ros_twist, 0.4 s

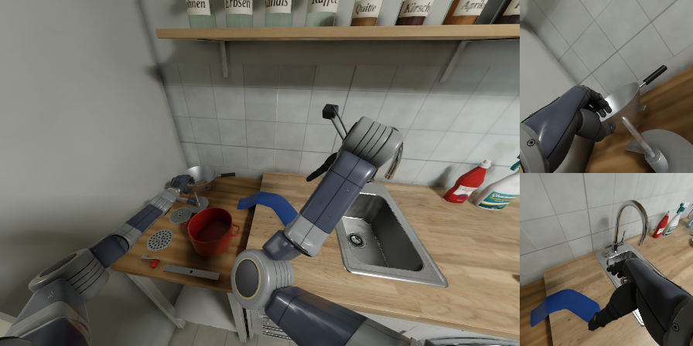R 547 -162 1205, 39 39 -84, 60 -80 -9, 96, tips 15 -12 123, 21 106 124, 4 106 125, -13 107 122, -28 104 102. L 772 387 938, 64 -1 -77, -77 1 -64, 17, tips 15 -32 124, 21 -64 125, 4 -63 125, -12 -64 122, -27 -66 109. Base. Camera 122 7 1507, 81 4 -59, 5 -100 0

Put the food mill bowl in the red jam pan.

right_twist: {linear: {x: 0.000, y: 0.000, z: 0.000}, angular: {x: 0.00, y: 0.00, z: 0.00}}
right_gripper: {position: 0.096}
right_thumb: {thumb_x: 0.000, thumb_y: 0.000, thumb_z: 0.000}
right_index: {index_x: 0.000, index_y: 0.000, index_z: 0.000}
right_middle: {middle_x: 0.000, middle_y: 0.000, middle_z: 0.000}
right_ring: {ring_x: 0.000, ring_y: 0.000, ring_z: 0.000}
right_little: {little_x: 0.000, little_y: 0.000, little_z: 0.000}
left_twist: {linear: {x: 0.025, y: -0.001, z: -0.038}, angular: {x: 0.01, y: -0.01, z: -0.01}}
left_gripper: {position: 0.005}
left_thumb: {thumb_x: 0.001, thumb_y: -0.012, thumb_z: -0.001}
left_index: {index_x: 0.000, index_y: 0.017, index_z: 0.000}
left_middle: {middle_x: 0.000, middle_y: 0.019, middle_z: 0.000}
left_ring: {ring_x: 0.000, ring_y: 0.019, ring_z: 0.000}
left_little: {little_x: -0.001, little_y: 0.020, little_z: 0.000}
cmd_vel: {linear: {x: 0.000, y: 0.000}, angular: {z: 0.000}}
